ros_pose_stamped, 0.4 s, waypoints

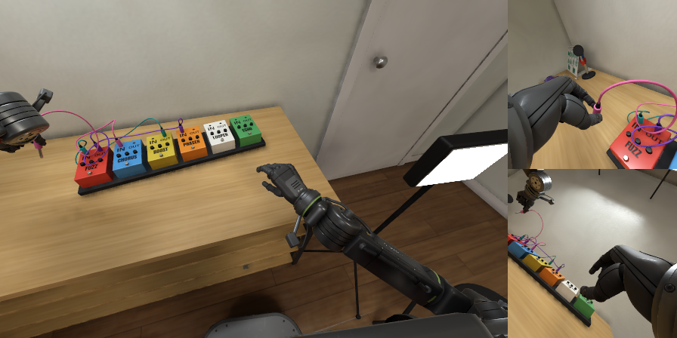R 442 -64 163, 68 46 -57, 47 32 82, 15, tips 13 20 104, 13 59 105, 5 36 62, -8 34 55, -18 33 50. L 572 498 221, 44 15 -88, -10 -97 -22, 4, tips 12 -27 104, 14 -48 105, 5 -38 53, -9 -36 47, -18 -35 43. Base. Head -6 49. Camera 132 -5 558, 65 -7 -76, -11 -99 0
right_pose: {position: {x: 0.4415, y: -0.0636, z: 0.1626}, orientation: {x: 0.413, y: 0.784, z: 0.409, w: 0.218}}
right_gripper: {position: 0.0154}
right_thumb: {thumb_x: 0.0128, thumb_y: 0.0196, thumb_z: 0.1042}
right_index: {index_x: 0.0129, index_y: 0.0591, index_z: 0.1052}
right_middle: {middle_x: 0.0054, middle_y: 0.0362, middle_z: 0.0620}
right_ring: {ring_x: -0.0082, ring_y: 0.0336, ring_z: 0.0554}
right_little: {little_x: -0.0179, little_y: 0.0328, little_z: 0.0501}
left_pose: {position: {x: 0.5716, y: 0.4981, z: 0.2212}, orientation: {x: -0.968, y: 0.073, z: -0.221, w: 0.095}}
left_gripper: {position: 0.0035}
left_thumb: {thumb_x: 0.0121, thumb_y: -0.0270, thumb_z: 0.1042}
left_index: {index_x: 0.0139, index_y: -0.0483, index_z: 0.1055}
left_middle: {middle_x: 0.0055, middle_y: -0.0380, middle_z: 0.0529}
left_ring: {ring_x: -0.0086, ring_y: -0.0356, ring_z: 0.0470}
left_little: {little_x: -0.0183, little_y: -0.0354, little_z: 0.0428}
base: {forward: 0.0000, left: 0.0000, turn_left: 0.000}
head: {pan: -0.112, tilt: 0.855}

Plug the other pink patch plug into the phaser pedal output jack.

right_pose: {position: {x: 0.4415, y: -0.0636, z: 0.1626}, orientation: {x: 0.417, y: 0.781, z: 0.409, w: 0.220}}
right_gripper: {position: 0.0153}
right_index: {index_x: 0.0128, index_y: 0.0589, index_z: 0.1051}
right_middle: {middle_x: 0.0054, middle_y: 0.0357, middle_z: 0.0619}
right_ring: {ring_x: -0.0082, ring_y: 0.0333, ring_z: 0.0556}
right_little: {little_x: -0.0177, little_y: 0.0328, little_z: 0.0502}
left_gripper: {position: 0.0000}
left_thumb: {thumb_x: 0.0140, thumb_y: -0.0380, thumb_z: 0.1010}
left_index: {index_x: 0.0154, index_y: -0.0372, index_z: 0.1014}
left_ring: {ring_x: -0.0089, ring_y: -0.0349, ring_z: 0.0475}
left_little: {little_x: -0.0180, little_y: -0.0355, little_z: 0.0430}
base: {forward: -0.0368, left: -0.0770, turn_left: -0.203}
head: {pan: -0.114, tilt: 0.854}
